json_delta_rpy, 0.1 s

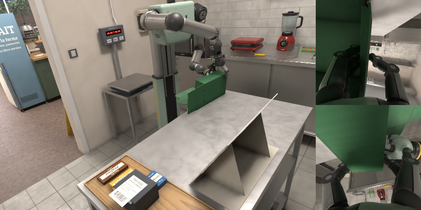R 417 113 1013, -11 35 -93, -99 -3 11, 74, tips 0 -52 145, 23 85 142, 0 40 147, -23 82 144. L 432 129 946, 97 3 -25, -3 100 0, 6, tips 0 9 145, 23 -15 147, 0 -14 147, -23 -15 145. Base. Camera 1393 -991 1516, -78 45 -44, 55 83 -11

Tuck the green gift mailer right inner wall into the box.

{"right": {"grip": 0.08, "thumb": {"thumb_x": 0.0, "thumb_y": 10.0, "thumb_z": -3.0}, "middle": {"middle_x": 0.0, "middle_y": -13.1, "middle_z": -7.0}}, "left": {"grip": 0.00}}
